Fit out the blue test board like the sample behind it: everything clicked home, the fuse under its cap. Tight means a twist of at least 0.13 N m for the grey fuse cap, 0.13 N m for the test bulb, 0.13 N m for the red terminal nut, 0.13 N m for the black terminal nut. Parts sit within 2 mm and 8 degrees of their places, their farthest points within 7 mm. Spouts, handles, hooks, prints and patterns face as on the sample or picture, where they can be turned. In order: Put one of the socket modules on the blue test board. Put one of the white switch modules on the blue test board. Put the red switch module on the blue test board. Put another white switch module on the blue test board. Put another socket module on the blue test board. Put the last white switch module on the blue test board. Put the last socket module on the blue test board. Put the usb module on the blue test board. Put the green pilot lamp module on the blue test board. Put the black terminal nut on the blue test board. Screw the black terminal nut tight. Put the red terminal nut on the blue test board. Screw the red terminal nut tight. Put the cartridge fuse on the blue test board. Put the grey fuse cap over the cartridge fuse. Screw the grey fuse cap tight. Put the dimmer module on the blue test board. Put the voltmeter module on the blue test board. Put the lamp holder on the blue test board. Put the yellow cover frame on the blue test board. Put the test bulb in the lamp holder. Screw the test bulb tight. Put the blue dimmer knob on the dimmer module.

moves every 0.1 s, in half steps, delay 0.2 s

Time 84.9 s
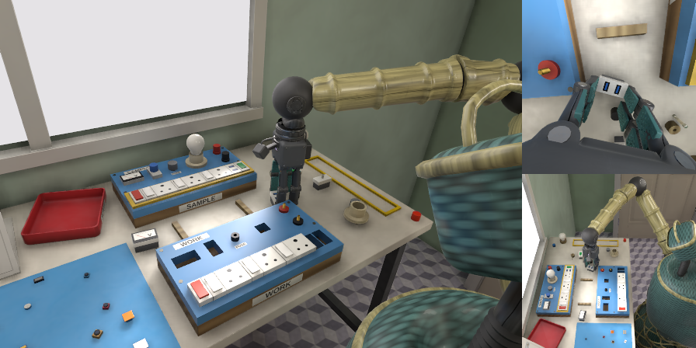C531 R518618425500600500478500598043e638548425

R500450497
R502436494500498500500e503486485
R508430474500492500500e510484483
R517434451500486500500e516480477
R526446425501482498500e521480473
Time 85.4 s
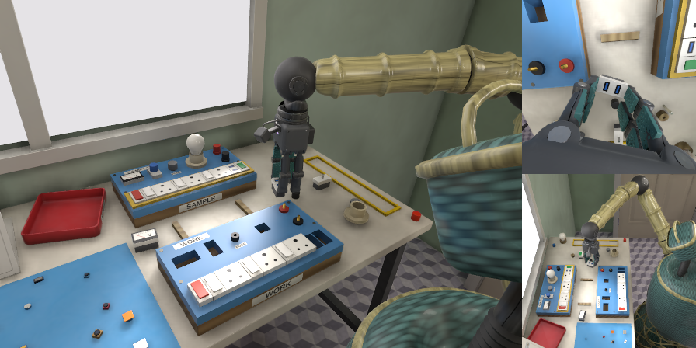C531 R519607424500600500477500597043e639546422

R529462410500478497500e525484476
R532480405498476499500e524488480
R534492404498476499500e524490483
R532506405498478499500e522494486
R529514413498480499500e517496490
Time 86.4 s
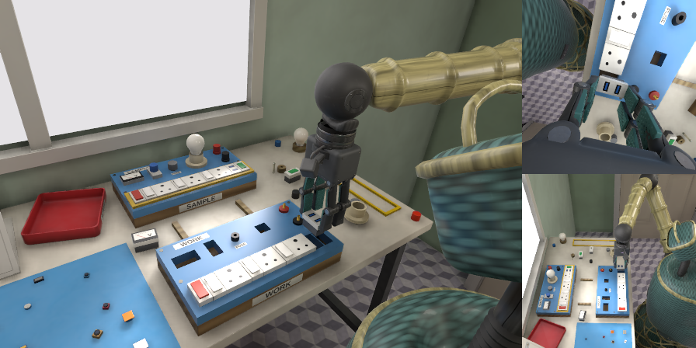C531 R533601383500600501445499583043e649539413

R500508500
hold
hold
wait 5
R500506500
R500510500
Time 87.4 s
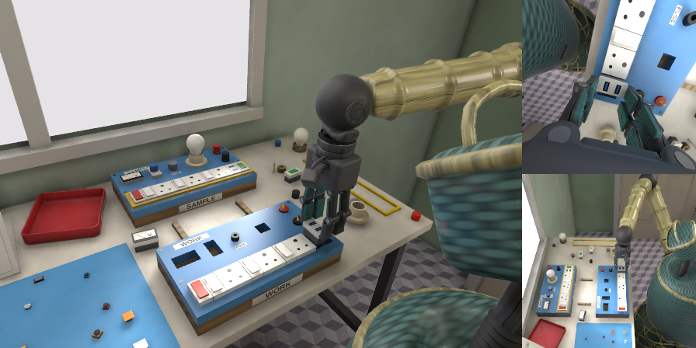C531 R533604383500600500444500583043e649540414

R500510500
R500508500
R500510500
R500510500
R500514500e496508509
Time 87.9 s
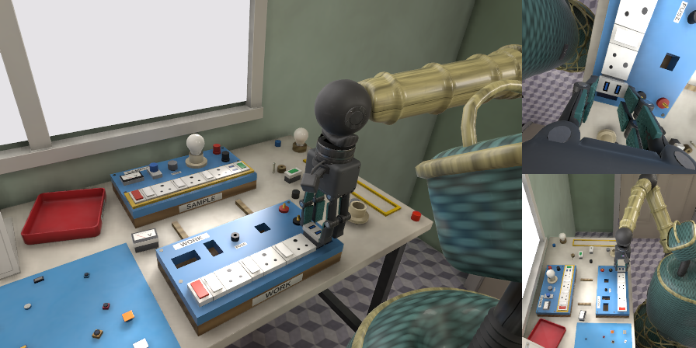C531 R533606383500600500444500583043e649540414

R500518500
R500520500
R500526500
R500532500
R500534500
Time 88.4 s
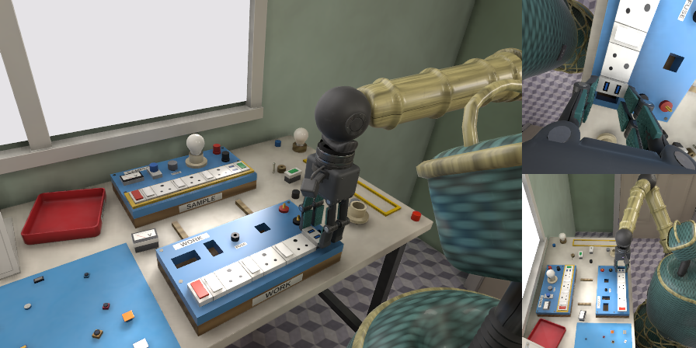C531 R533609383499600500444500583043e649542415

R500540500
R500544500
R500542500
R500536500
R500524500
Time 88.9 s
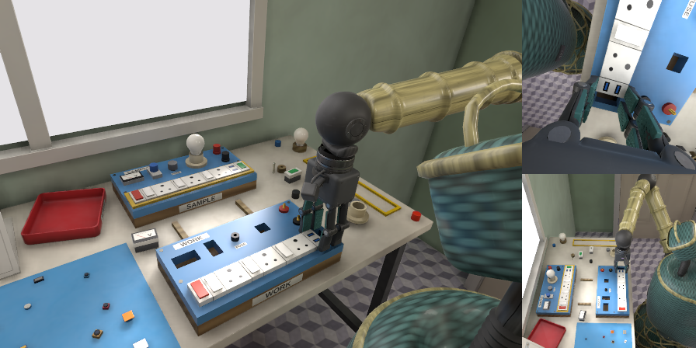C531 R533611383498600499445500583043e649542416

R500510500
R500502500e490500503
R500496500
hold
hold
R500498500501498498510
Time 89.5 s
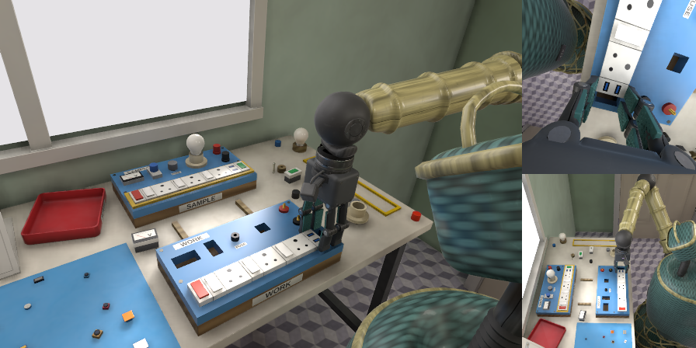C531 R533611383499600499445500583043e649543416

R500500500
hold
hold
hold
hold
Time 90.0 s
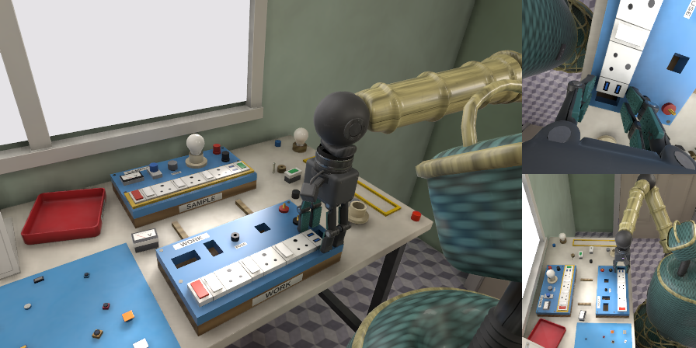C531 R533611383500600500444500583054e648542416

hold
R500488500
R499474502500502500500
R498462513500510500500
R495460531501518498507
R492464556500532500500e509494491
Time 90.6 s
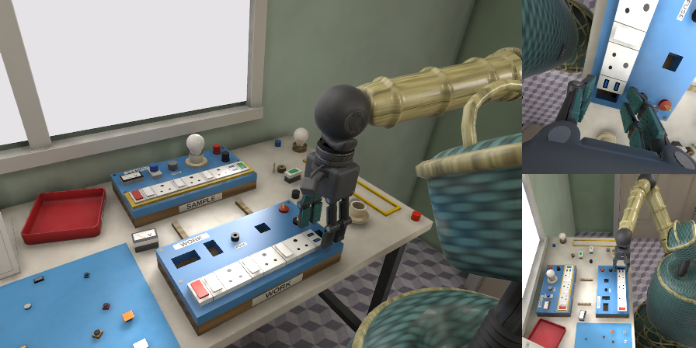C531 R533607383500600500445500584054e649541415

R489474575500544500500e507498493
R489484592500554500500e503496492
R487490598500558500500e499492492
R486496600501560498500e493492495
R487502601503560500500e488494496
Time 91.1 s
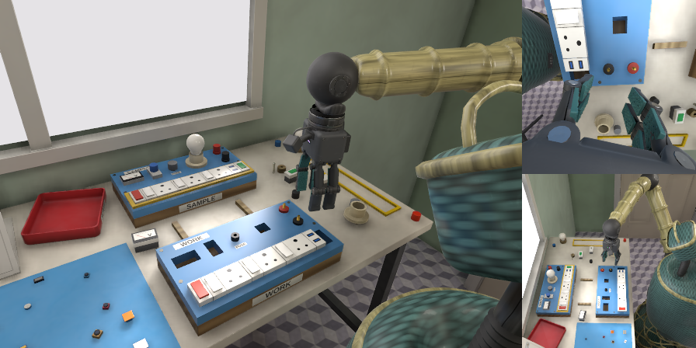C531 R531600402500600499480501598061e651540413

R486506603503560500500e484494498
R486508603502560501500e480492501
R485514602502560501500e474494502
R486518600503560500500e470496504
R486522596503556500500e468498507
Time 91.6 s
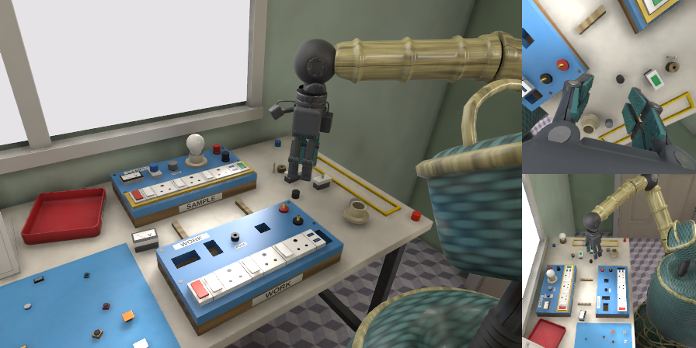C531 R528601430500600499535501594061e647538412

R488526587503550500500e467500509
R489528571503542500500e471502509
R491528555502534501500
R495526535502522501500
R496522519503510500500
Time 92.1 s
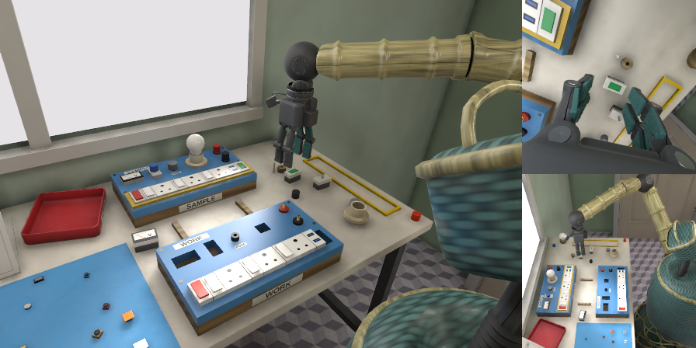C531 R525607453500600499574500568061e639539415

R497514508503504500500
R499508502500502500500
hold
hold
hold
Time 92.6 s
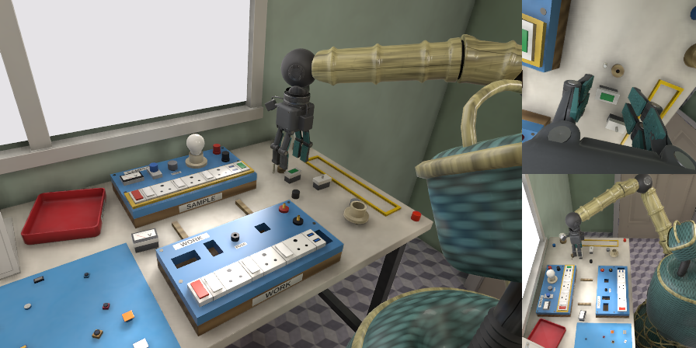C531 R524611457500600499579500561061e637539416

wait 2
R500506500
R500514500
R500518500
R498518499
R500520497
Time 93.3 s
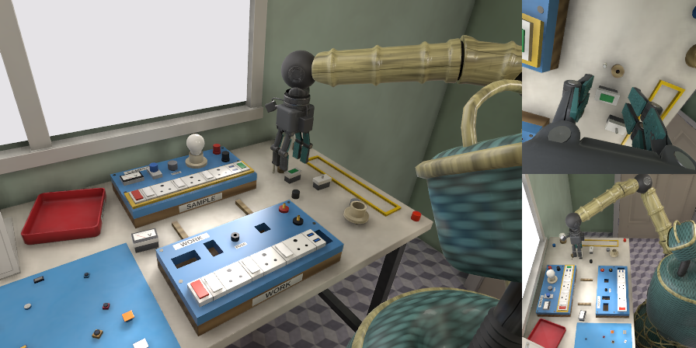C531 R524613457500600500579500561061e637539416

R501520498
R500514500
R499508502
hold
hold
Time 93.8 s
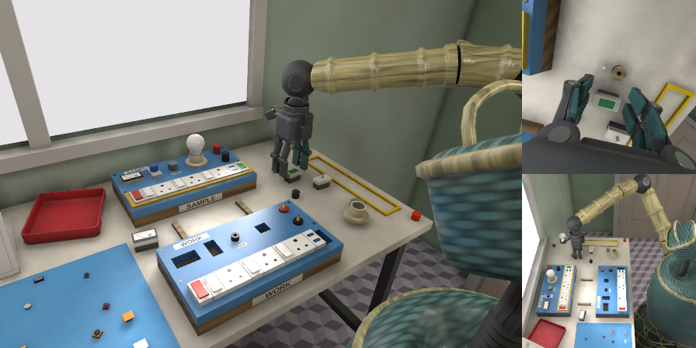C531 R524618457500600500579500561061e637540417

R500498497500500500474
Re504504505
R500500500
hold
hold
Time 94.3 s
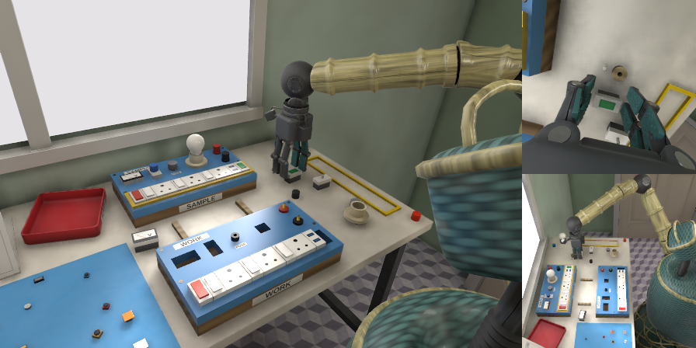C531 R524618457500600500579500561045e637541418

hold
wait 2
R500486497
R501470491502504501500
R505454472502518501500
R510450448500534500500e512462452
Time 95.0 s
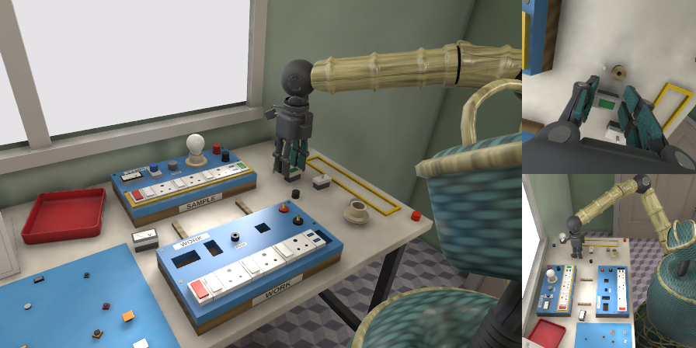C531 R524616457500600499579500561043e637540418

R514452424500550497500e516452436
R519458408498560499500e517444421
R520464399500566500500e519442408
R521468395500570500500e525456420
R522474393498572499500e537480450
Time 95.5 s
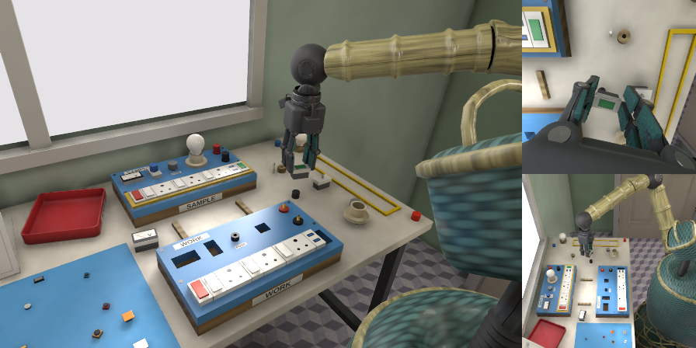C531 R528604438500600500597500524043e641529403

R522480393498572499500e543498477
R522486393497572500500e542504488
R521488390497572500500e540506492
R521494395498570499500e534508497
R519504403498566499500e528512505
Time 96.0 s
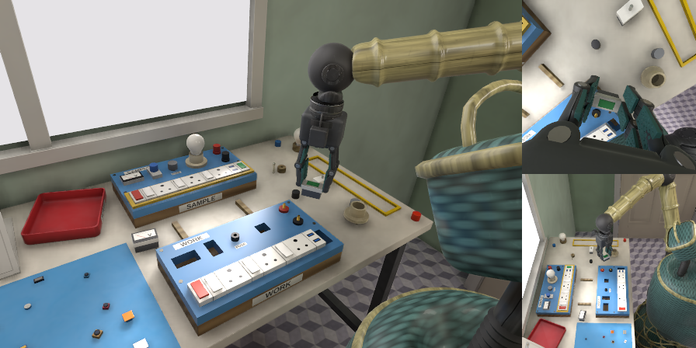C531 R533598409500600501591501458043e650523389

R516512416497556500500e522514513
R513520433497544500500e513516519
R508526461498526499500e506512516
R502526484498510499500e500506510
R500516497e498502506
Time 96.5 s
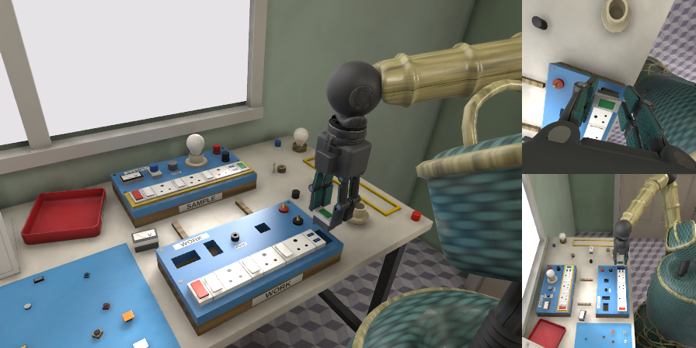C531 R538601387500600500558500419043e657526389

R500508500e500500503
Re502500501
hold
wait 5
R497504500500502500500
R496508499
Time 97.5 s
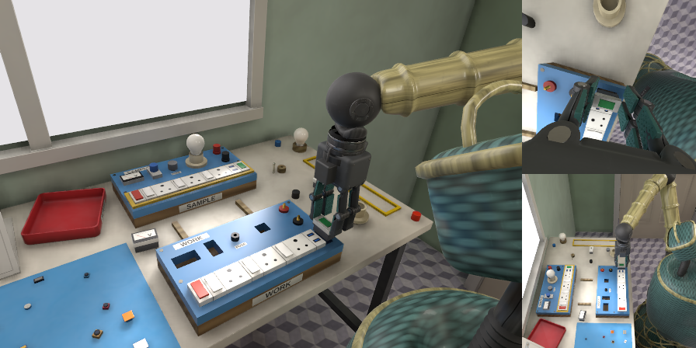C531 R538604386500600500557500418043e657526391

R497508498
R498508499
R500510500
R500510500
R500514500
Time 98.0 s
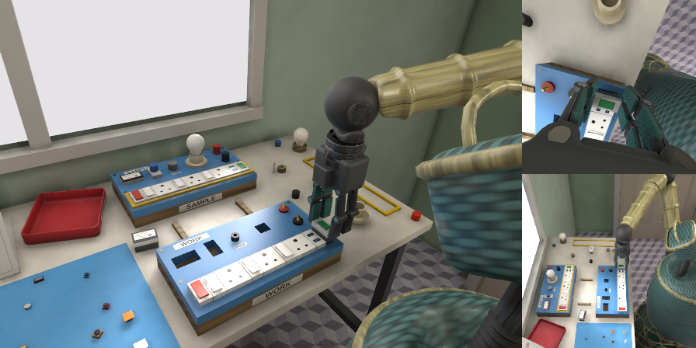C531 R537606386500600500556500417043e656526391

R500518500
R500518500e499504509
R498524499e495504511
R498532499500500500500e493502510
R498534499e491502509
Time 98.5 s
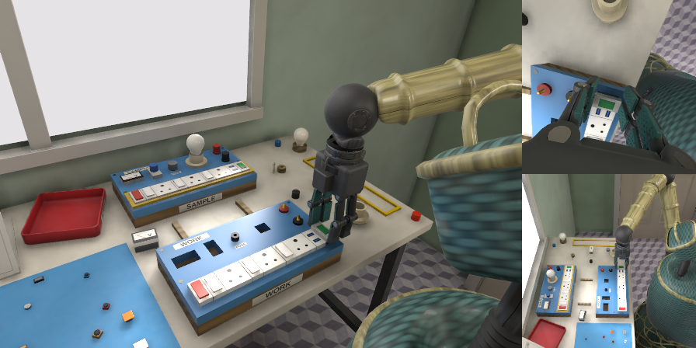C531 R537609386500600500556500417043e656526391

R498540499
R498544499
R498538499
R498536499
R498522499
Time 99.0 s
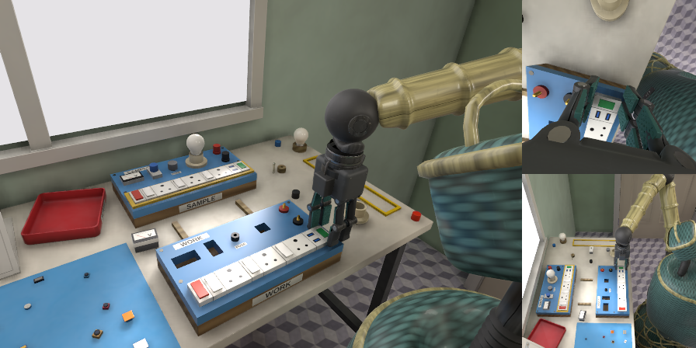C531 R537611386499600499556500417043e656527393

R498510499
R498502499
R498496499e497498500
R498494499e496498502
Re497496500
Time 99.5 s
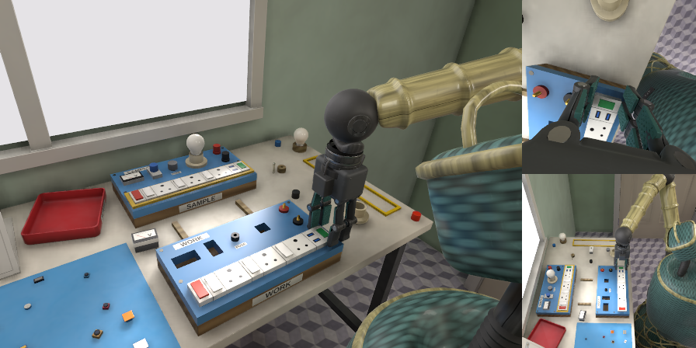C531 R537611386499600500556500417043e656527392

hold
hold
R498498499501500498510
R498500499
hold
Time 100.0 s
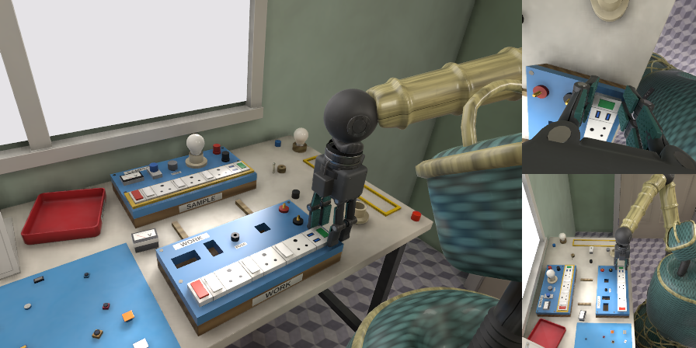C531 R537611386499600500556500417043e655527392

hold
hold
hold
R500488500
R499474502500498500500
R496462512500486500500e509510511
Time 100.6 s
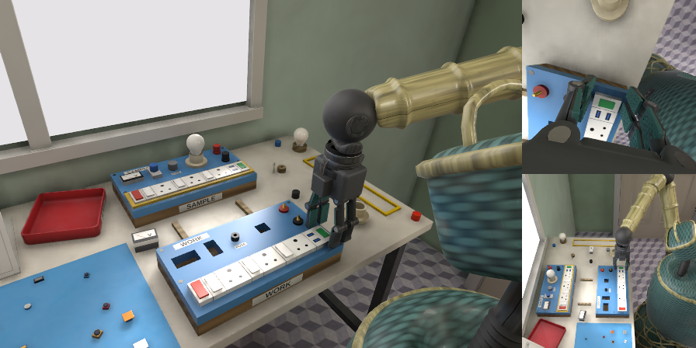C531 R537610386500600500556500417054e655526392

R493458527500472500479e507522532
R489468551500448500500e498536558
R483480569500428500500e492548577
R479496585498414499500e485560590
R477506592498406499500e481568592
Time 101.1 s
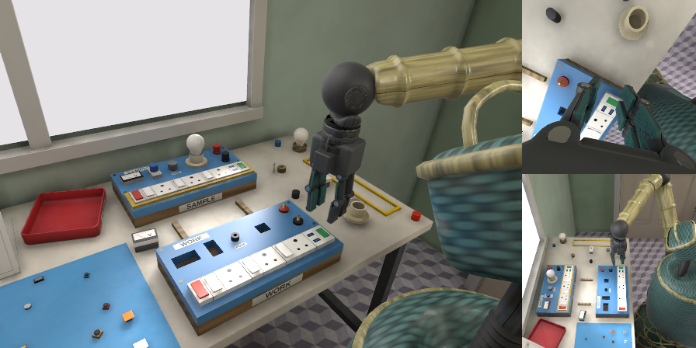C531 R536601394500600500577501437031e656530398

R477514592500404500500e481572589
R479520593502406501500e481572582
R479526588502408501500e480570574
R481532582500414500500e478568565
R483534569501426498500e480558552
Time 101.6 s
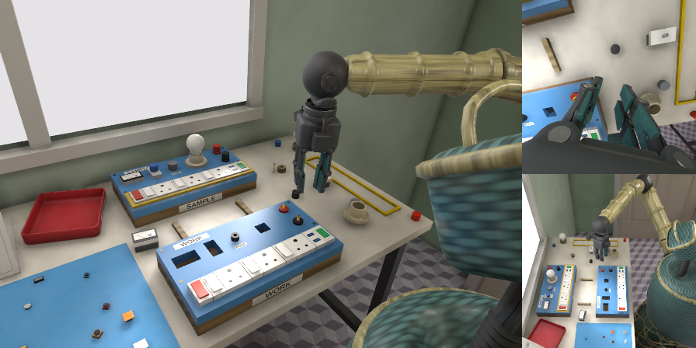C531 R530604418500600499598500518033e651548421

R486536554503442500500e485546538
R490530535502462501500e492532526
R495524518502480501500e497520515
R498516506500492500500
hold
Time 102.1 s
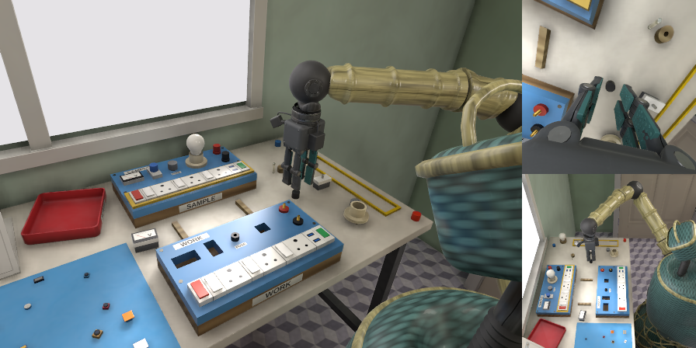C531 R527613434500600499575501566033e647563434

hold
R498500499
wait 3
R501506498
R501514498502498501500
R501518498
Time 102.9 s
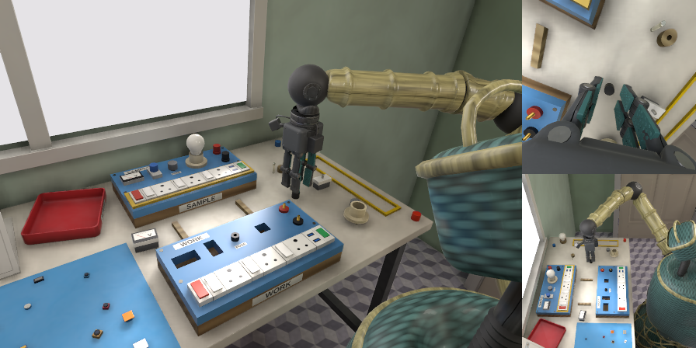C531 R527614434500600499574500567033e647564435

R500520500
R498522499
R500522500
R500516500e498510506
R500508500e498508506
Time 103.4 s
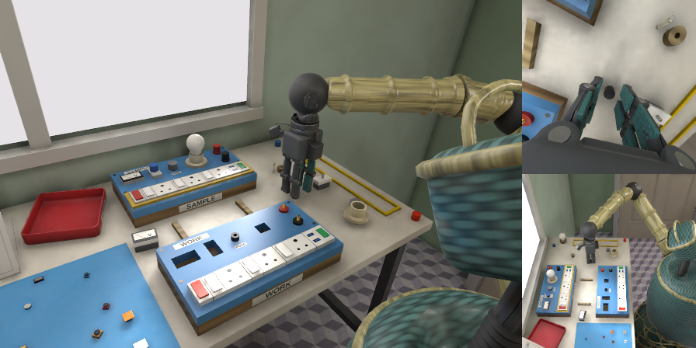C531 R527619434499600500573500568033e648565436

R500504500
hold
hold
R498500499500500500480
R498498499
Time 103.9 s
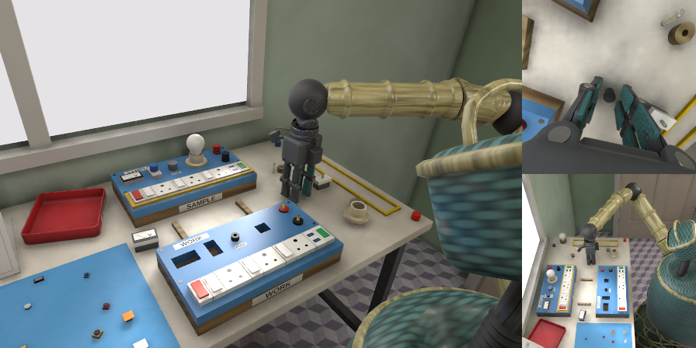C531 R527622434500600500573500568033e648567437

hold
hold
R500500500
hold
hold
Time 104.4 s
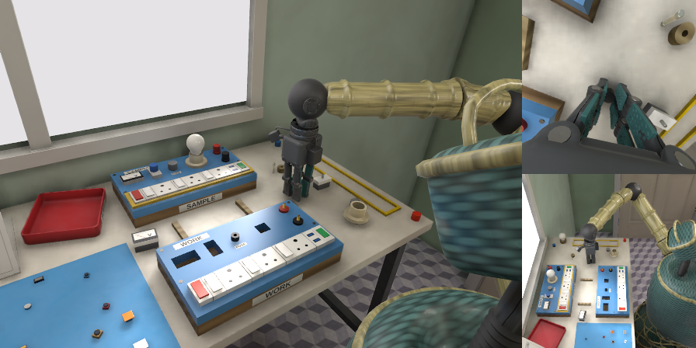C531 R527622434500600500573500568016e648567437

R498486499
R499470494501496498500
R500456483501478498500e495490494
R497448469500458500500e494496498
R495448452498438499500e488500504
R495452438498420499500e481502506
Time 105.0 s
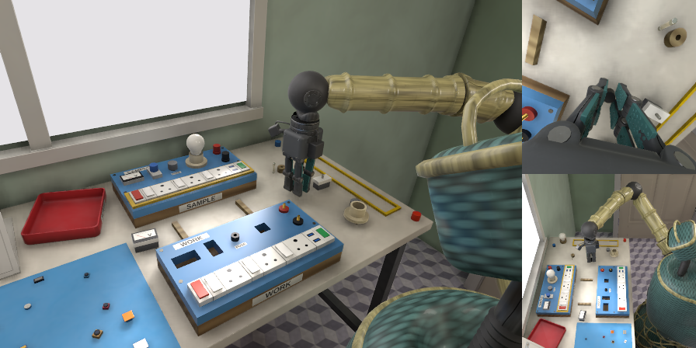C531 R527616432500600501568500573016e647565436

R494462432500410500500e479508509
R495468431500408500500e475512514
R495474428498408499500e470514515
R495480431500410497500e464516516
R495486435498414499500e463518518
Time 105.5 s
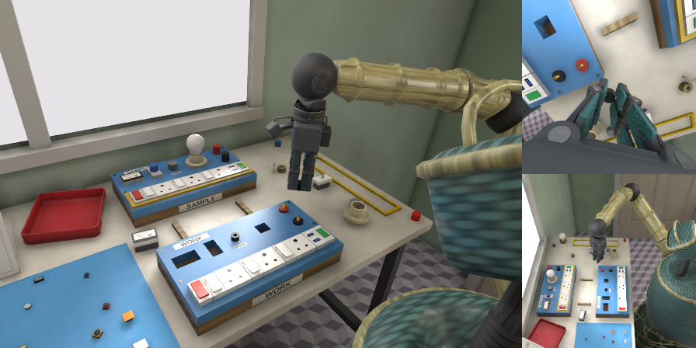C531 R526604416499600501502499600016e643566438

R494492439498420499500e471502506
R495498448498430499500e482486495
R498504454500442500500
R498508472500462500500
R497514483498476499500
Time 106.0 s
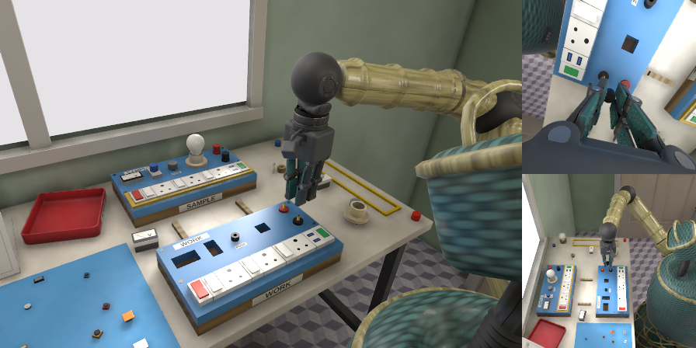C531 R524601399500600500432500573016e635567440

R499510492498488499500
R500506497
hold
hold
R500500500
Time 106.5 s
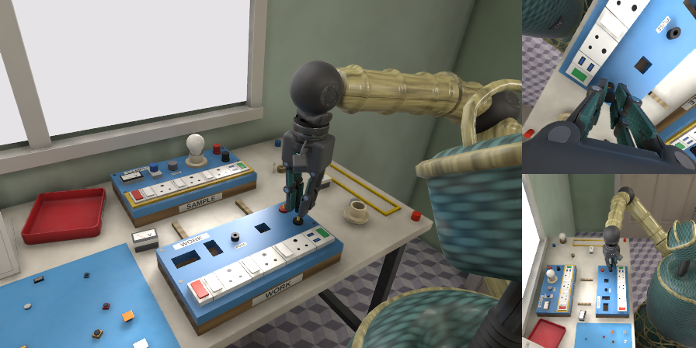C531 R524603395500600500418500557016e632568441

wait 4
R500506500
R500512500
R500512500
R500508500
R498508499
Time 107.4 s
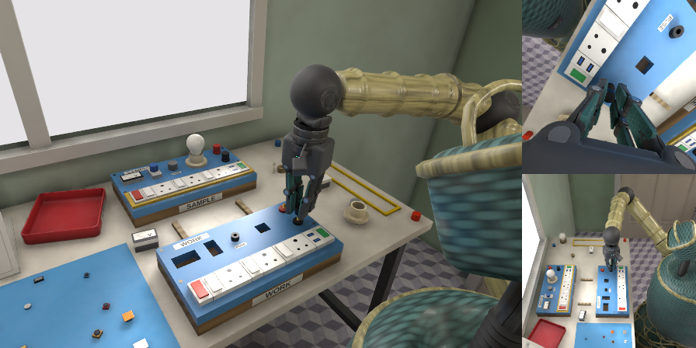C531 R524605395500600500418500557016e633569441

R498510499
R500510500
R500508500
R500508500
R500508500e498510506
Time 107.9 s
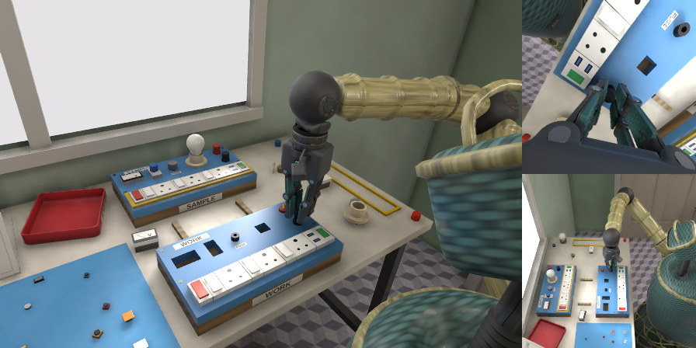C531 R524607395500600500418500557016e633569441

hold
hold
R500504500502546501500
R500504500502592501500e524448466
R500504500502610501500e524442458
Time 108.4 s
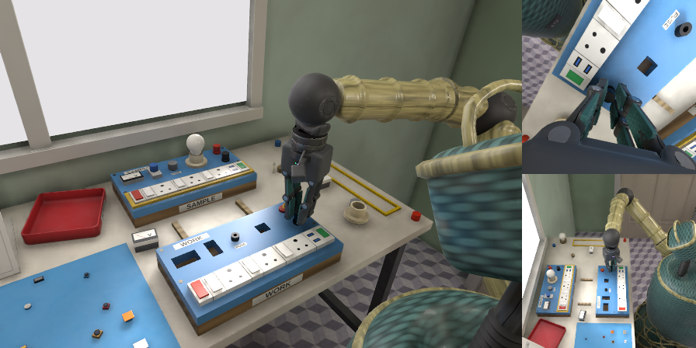C531 R524608395500600500420500560016e632571442

R500504500502612501500e523440453
R500504500502614501500
R500504500500612500500e519438445
R500504500501612498500e514440446
R500504500501612498500e512440442
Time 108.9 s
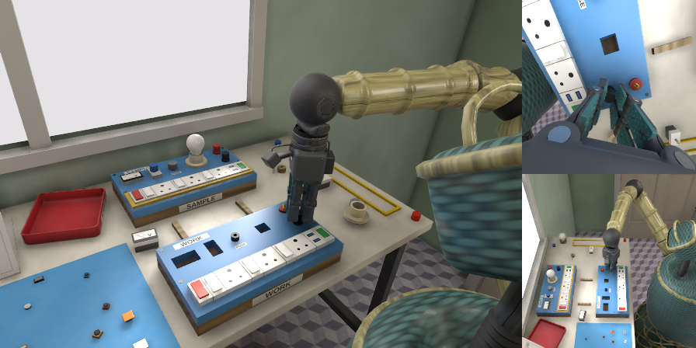C531 R524608395500600500509500600016e639555431

R500504500501614498500e511438436
R501504498501614498500e508438433
R501504498501612498500
R501504498501612498500e501438422
R501504498501612498500e497442422
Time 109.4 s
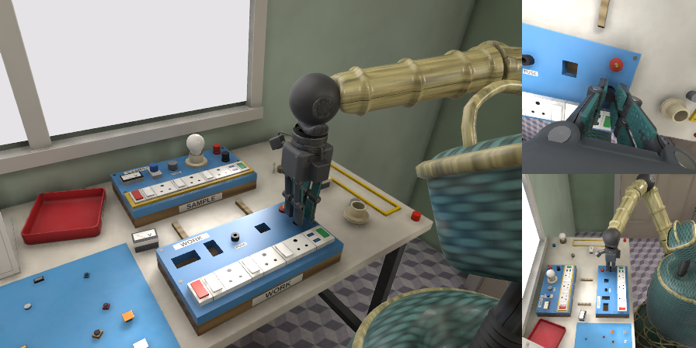C531 R524608395500600500591501542016e642539415

R501504498501612498500e493442417
R501504498501614498500
R501504498500614500500e483442402
R501504498501614498500e477446401
R501504498500604497500
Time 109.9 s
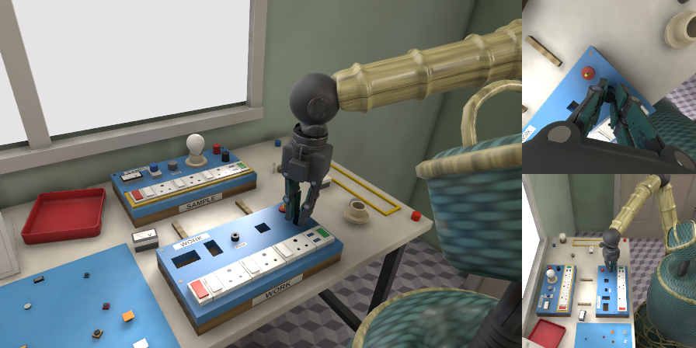C531 R524608395499600500582500443016e642523392

R501504498501566498500
hold
R501504498498504499500
hold
R501504498500502500511
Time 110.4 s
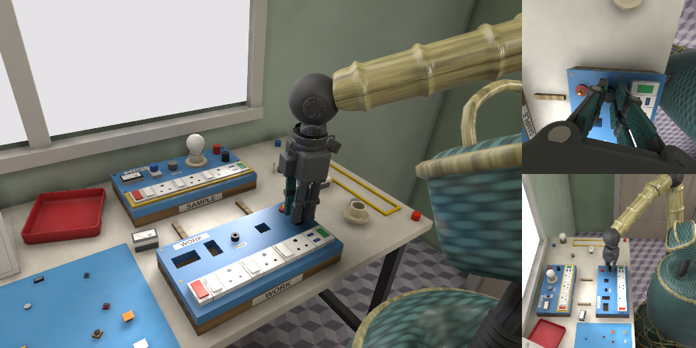C531 R524608395500600500535500406016e637514373

Re500502507
hold
hold
R498498499500492500500
R498498499500454500500e510520544
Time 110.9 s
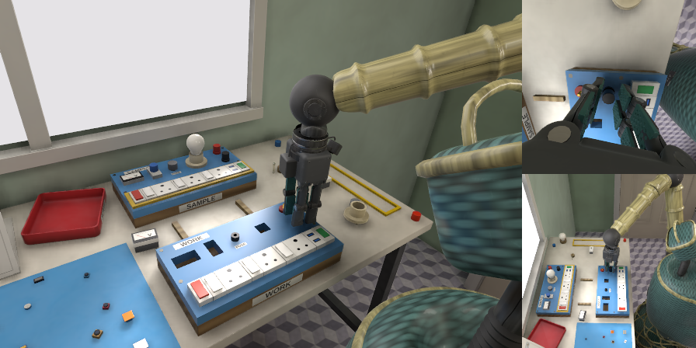C531 R524608395500600500534500406027e637514374

R499498502498414499500e517540583
R499498504498394499500e518550599
R499498502500392500500e515554596
R498500499500392500500e511556591
R500502500500392500500e508558586
